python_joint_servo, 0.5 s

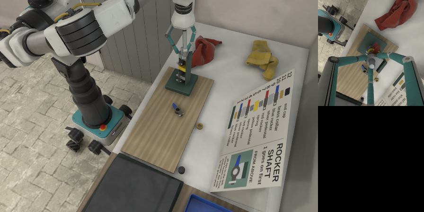R joints 122 -3 -97 90 117 -83 80, 495 202 212, 0 0 -100, 99 16 0, 31, tips 0 -18 198, 22 11 199, -21 10 198. Torso joints 281. Camera 843 -463 937, -33 45 -83, 85 53 -5
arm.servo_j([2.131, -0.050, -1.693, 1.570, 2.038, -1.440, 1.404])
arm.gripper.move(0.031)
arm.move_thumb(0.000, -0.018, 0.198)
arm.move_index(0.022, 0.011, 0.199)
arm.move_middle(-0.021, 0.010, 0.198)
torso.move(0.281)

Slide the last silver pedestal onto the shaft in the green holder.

arm.servo_j([2.121, -0.049, -1.712, 1.585, 2.027, -1.415, 1.409])
arm.gripper.move(0.032)
arm.move_thumb(0.000, -0.019, 0.198)
arm.move_index(0.023, 0.012, 0.199)
arm.move_middle(-0.022, 0.011, 0.199)
